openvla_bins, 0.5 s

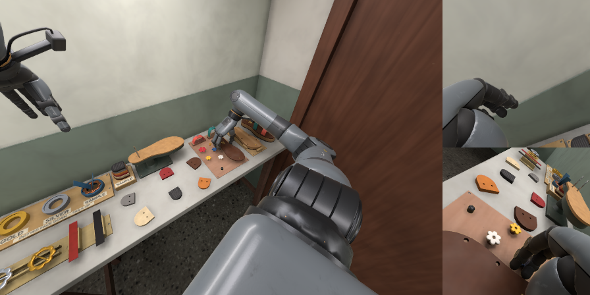R 17 -17 754, -1 72 70, -87 34 -36, 53, tips 17 12 124, 27 82 125, 6 81 124, -13 40 67. L -393 -73 362, 0 72 69, 77 44 -46, 96, tips 17 13 122, 29 -106 123, 6 -107 125, -18 -107 121. Camera 539, 0 -72 -69

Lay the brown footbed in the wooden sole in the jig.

128 128 128 128 128 128 128 128 127 128 127 125 128 128 125 128 128 128 128 128 128 128 128 128 128 255 128 128 128 128 128 128 128 128 128 128 128 128
